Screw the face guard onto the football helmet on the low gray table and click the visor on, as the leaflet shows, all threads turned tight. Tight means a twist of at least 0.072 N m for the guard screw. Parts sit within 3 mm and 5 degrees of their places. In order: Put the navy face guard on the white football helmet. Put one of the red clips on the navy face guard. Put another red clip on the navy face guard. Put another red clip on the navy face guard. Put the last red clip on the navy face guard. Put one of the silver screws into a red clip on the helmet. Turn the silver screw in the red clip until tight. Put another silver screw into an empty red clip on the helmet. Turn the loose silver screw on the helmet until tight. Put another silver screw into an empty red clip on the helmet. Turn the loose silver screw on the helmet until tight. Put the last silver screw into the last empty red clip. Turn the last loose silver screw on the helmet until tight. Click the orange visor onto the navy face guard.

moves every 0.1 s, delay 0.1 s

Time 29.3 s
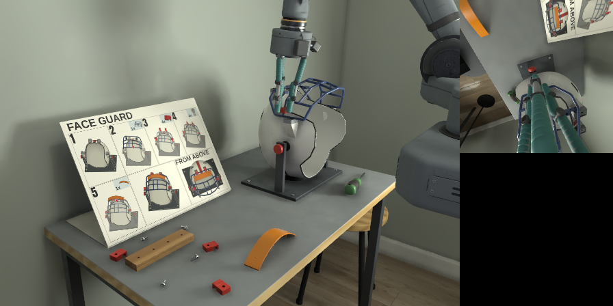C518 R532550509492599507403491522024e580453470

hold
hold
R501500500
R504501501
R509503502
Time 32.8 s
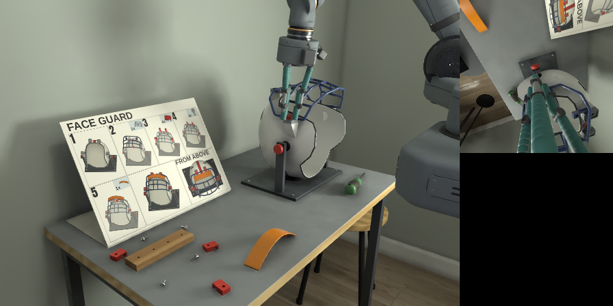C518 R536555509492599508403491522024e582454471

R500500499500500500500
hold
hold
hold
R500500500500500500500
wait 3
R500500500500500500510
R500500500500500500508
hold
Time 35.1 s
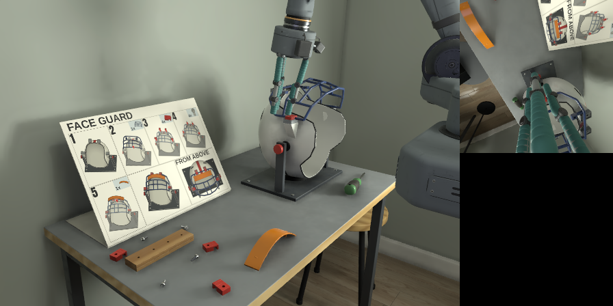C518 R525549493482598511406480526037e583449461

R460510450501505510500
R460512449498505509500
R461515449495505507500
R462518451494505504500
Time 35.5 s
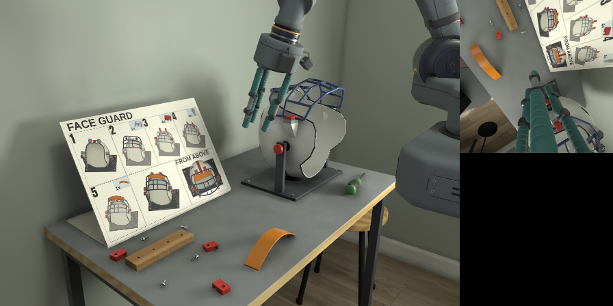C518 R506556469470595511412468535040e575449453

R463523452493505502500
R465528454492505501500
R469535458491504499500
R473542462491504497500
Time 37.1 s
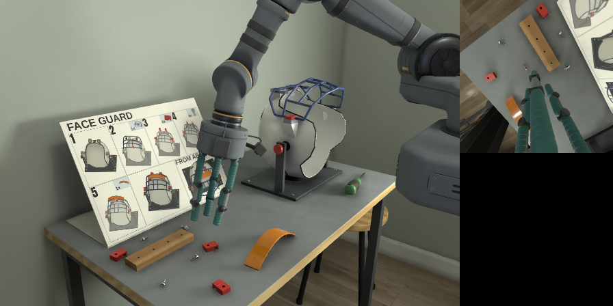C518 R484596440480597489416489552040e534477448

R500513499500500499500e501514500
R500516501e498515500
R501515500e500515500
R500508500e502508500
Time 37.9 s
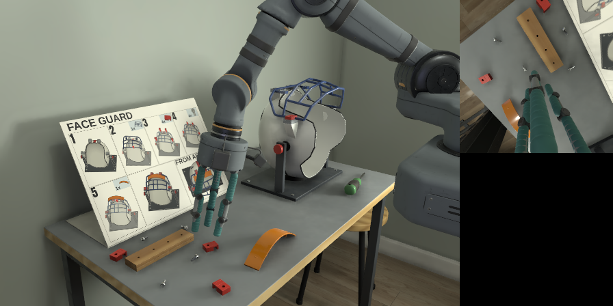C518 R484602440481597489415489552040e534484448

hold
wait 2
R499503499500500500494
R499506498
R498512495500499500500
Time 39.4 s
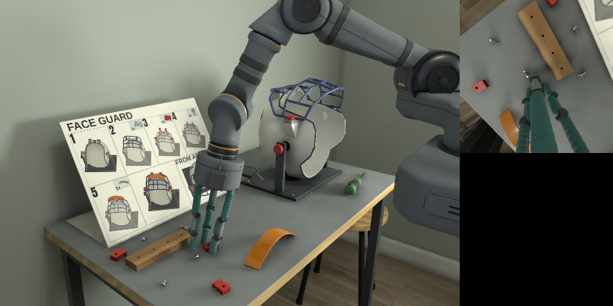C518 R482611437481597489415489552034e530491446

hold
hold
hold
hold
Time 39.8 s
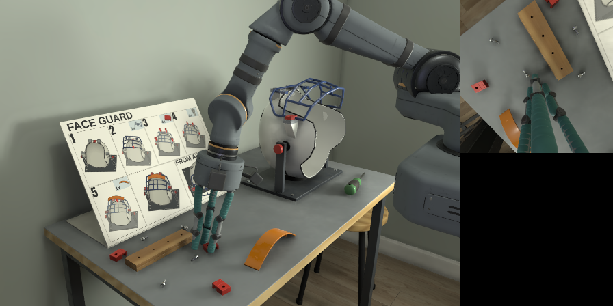C518 R482611437481597489415489552024e530491446

hold
R500498501500500500495
R500495501
R500490500
R500483499
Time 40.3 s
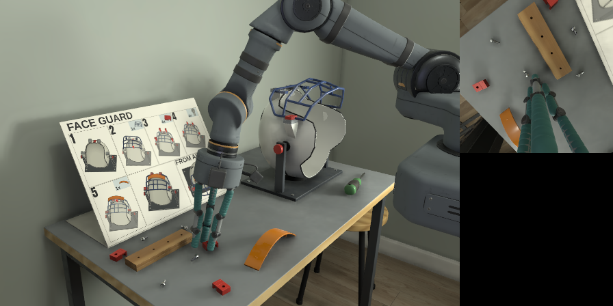C518 R482609437480597489415489552024e531489446

R500483500
R500489500
R500496500
hold
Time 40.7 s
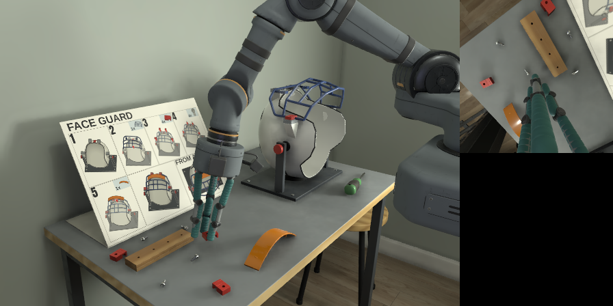C518 R482604437481597489415489551024e532485446

hold
R501495501
R502488504501502501500
R505473511504506502500
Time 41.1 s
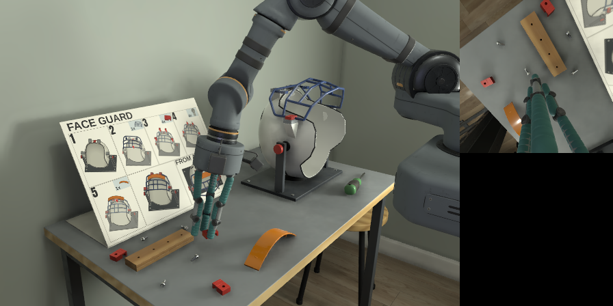C518 R483601438480597489416488552024e534483446

R508460519505509503500
R511453529506512505500
R515452537506514506500
R518454542504515506500
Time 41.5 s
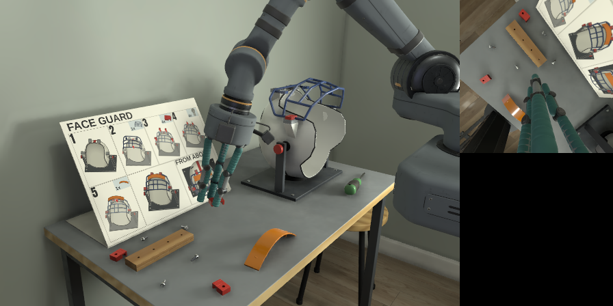C518 R488582449471596501427477564024e547467448

R519457546502516505500
R520459549501516502500
R521462550500516501500
R522463550500517500500
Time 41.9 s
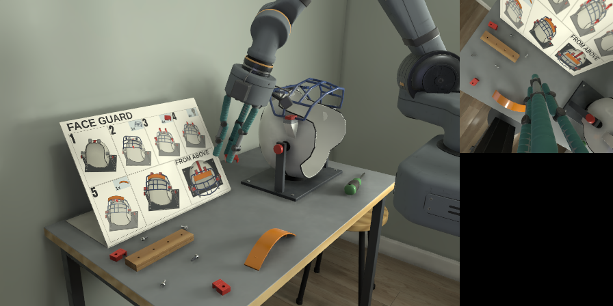C518 R496564470468594510445473579024e565458453

R523464552499517500500
R522466552499517501500
R523467553500517501500
R523468552500517500500
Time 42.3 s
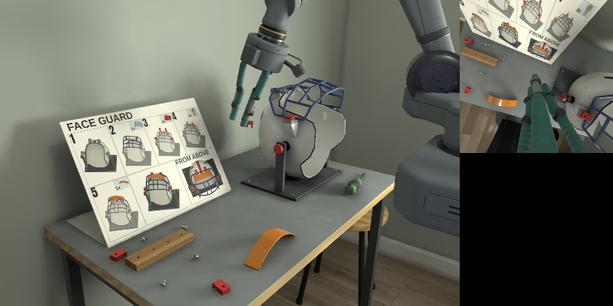C518 R508547495470594517470474592024e577455458

R523468552500517501500
R523470554501516501500
R524472554500516500500
R524474555500516498500
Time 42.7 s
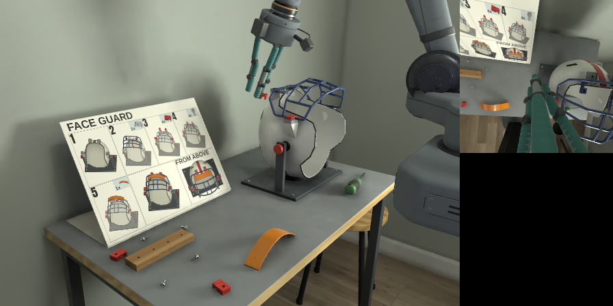C518 R517536515474594522491475596024e581455463

R524478555499515497500
R525485555498514495500
R525494554498513495500
R519507544498511496500
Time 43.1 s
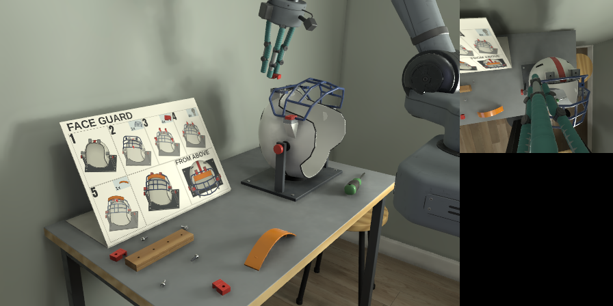C518 R528529539485596523511478597024e576461476

R513516531498509497500
R507515517
R503508507500502500500
hold
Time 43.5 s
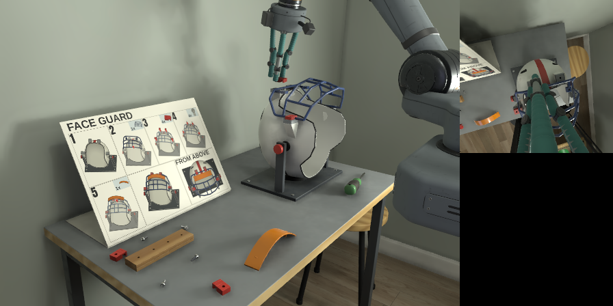C518 R532534547489597522519480596024e574466483

hold
R499501500
hold
hold
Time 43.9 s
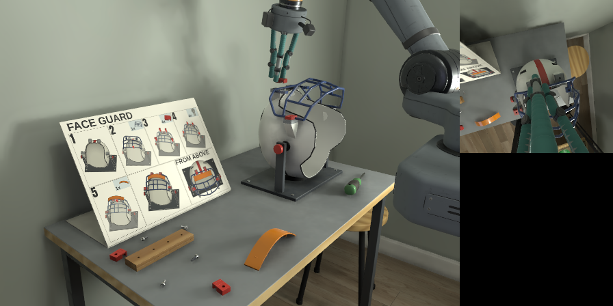C518 R532534548489597522519480596024e574466483

hold
R499500499
R498501497
R495503495
R494505493
R495506495
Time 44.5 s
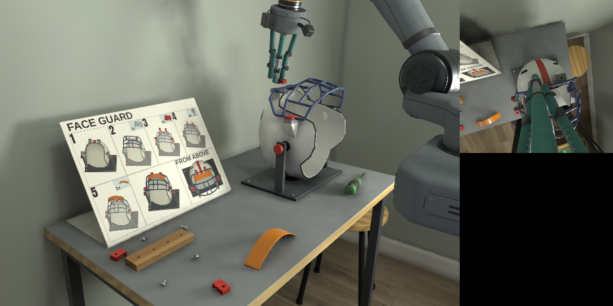C518 R530535546489597522519480596024e573465482

R498506498
R500504500
R501502500
hold
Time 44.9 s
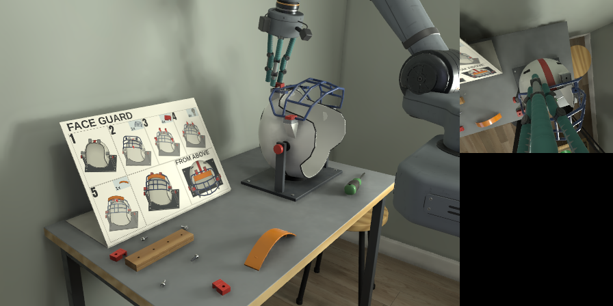C518 R530537545489597522519480596024e573465482

hold
R500501500
R500502500501500499500
R500504500
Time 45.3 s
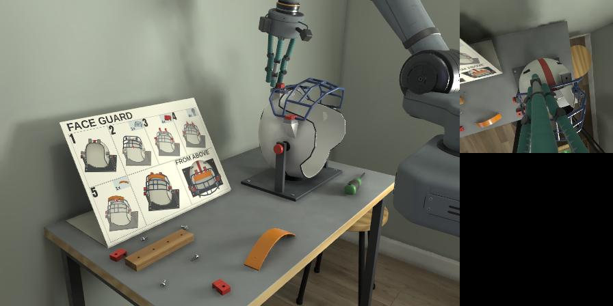C518 R530538545490597523519480596024e573465482

R499505500
R500505499
R500500500
hold
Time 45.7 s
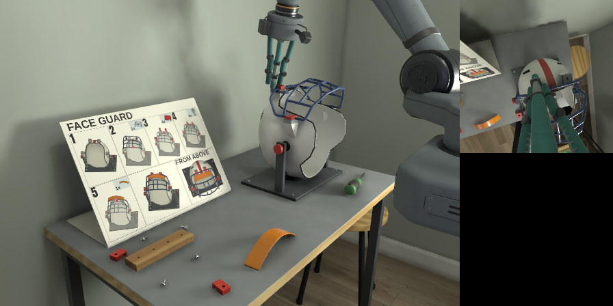C518 R530539545490597523519479596024e573465482

hold
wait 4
R499501499
R499501498
R498501497
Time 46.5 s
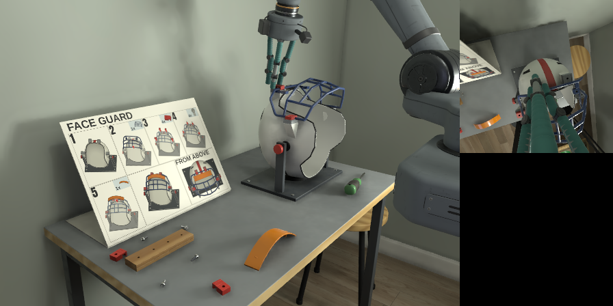C518 R530539545490597523519479596024e573465481

R497501498
R496501499
hold
R495501500
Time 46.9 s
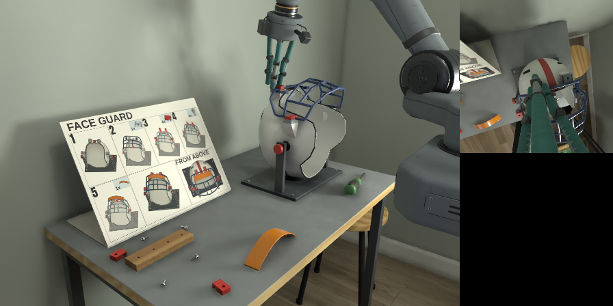C518 R530539545491597523519479596024e572465482

R495501500
hold
hold
R499500500500500500500
hold
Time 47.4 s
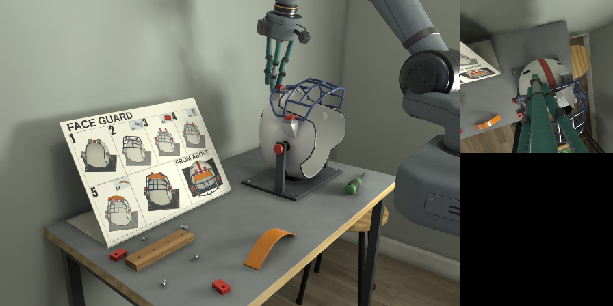C518 R529539545491597523519479596024e572466482

hold
hold
R500500500500500500500
hold
hold
hold
R500500500500500500510
R500500500500500500508
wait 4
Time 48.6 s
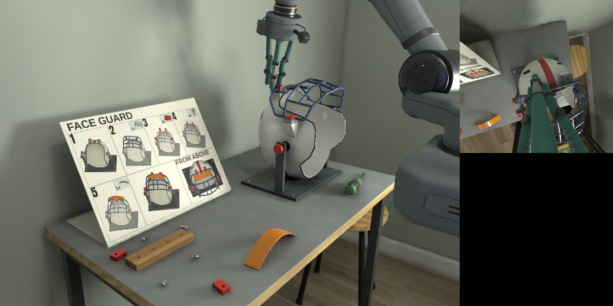C518 R529539545491597523519479596025e572466482

hold
hold
hold
R498498499500500501500
R497496498
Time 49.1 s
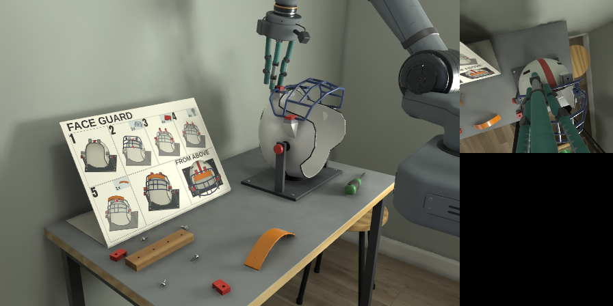C518 R529538545491597523520479596032e572465482

R498496498
R498495498
R497491495499498501500
R494488488500496501500
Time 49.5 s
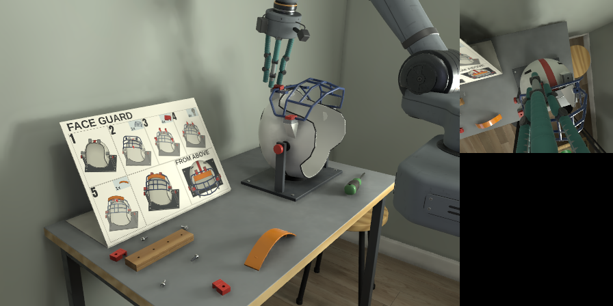C518 R528536544490597523519479596032e572465481

R486490475501493501500
R475495463502489503508
R466506455502486505500
R463516454503484506500
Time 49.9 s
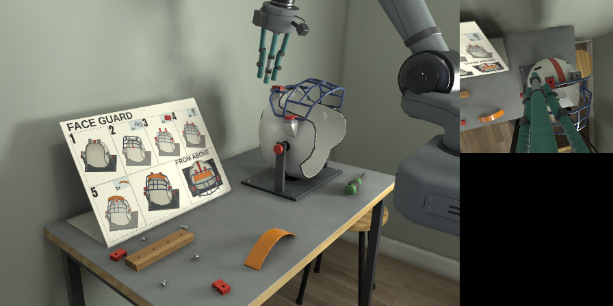C518 R520533532483596523507477597035e573460471

R462522455503482505500
R461525454503481504500
R461526454503481502500
R462527455502480500500
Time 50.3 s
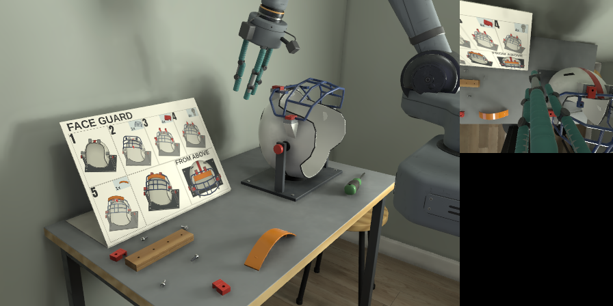C518 R504543512471593522482472594040e570458464

R462529456502480499500
R462530457502480499500
R462530456503479499500
R463529457504479499500
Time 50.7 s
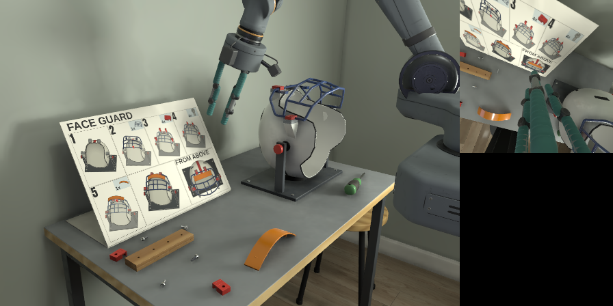C518 R487556493467593516454470584040e558462460

R463529456504479500500
R463530457503479500500
R463530458504480500500
R462530458504480500500
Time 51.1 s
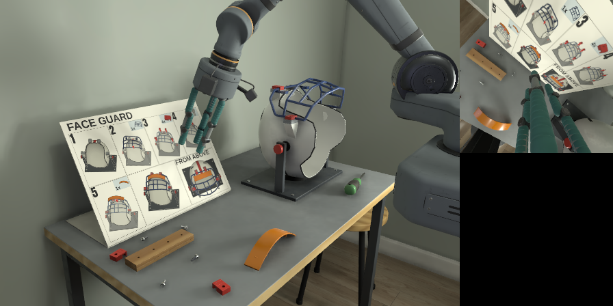C518 R471569474464593510430466563040e542469455

R462530457503480500500
R463530457502481499500
R463530457500481496500
R463531457497481493500
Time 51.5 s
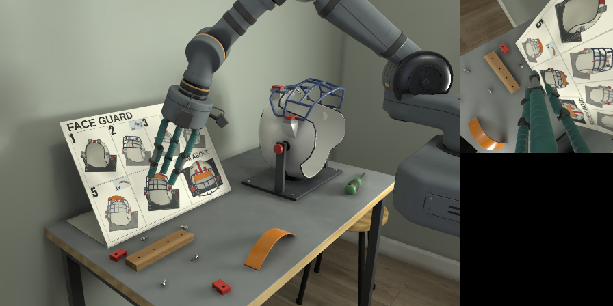C518 R454582455465593503414466538040e525482447

R464531458494482490500
R467529460492483489500
R471525463492485491500
R476521469494488495500
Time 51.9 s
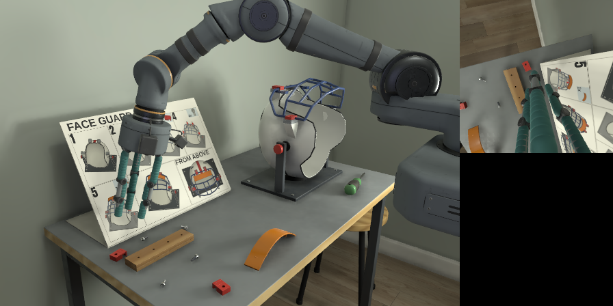C518 R438597435484597485402486514040e505504440

R484512481497493498500
R492504492499497500500
hold
hold
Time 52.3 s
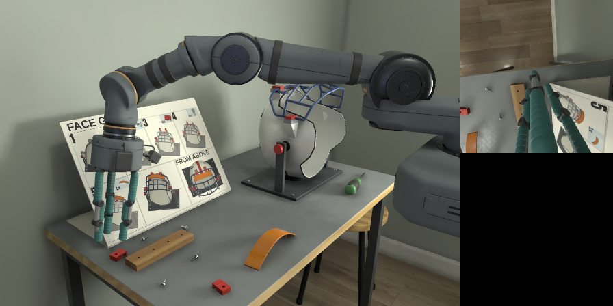C518 R434600429487597481401488507040e500514437

hold
hold
hold
hold
R500503499500500500494
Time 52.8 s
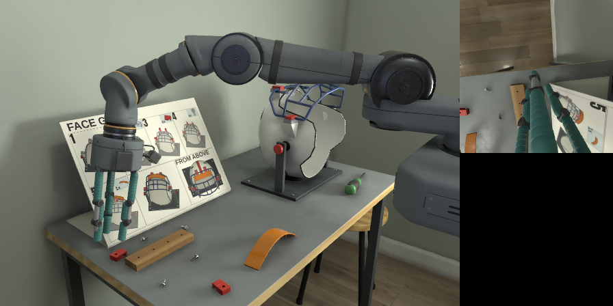C518 R434600430487597481401488508040e500513437

R501508498500499500500
R502515497500498500500
R503520496500497499500
R502521496
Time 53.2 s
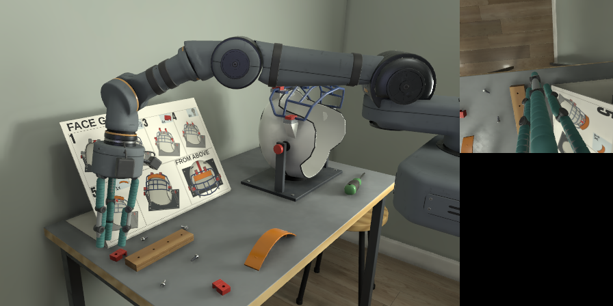C518 R434606428488597481401488505034e499517436

R500517496
R499510498
R500505499
hold
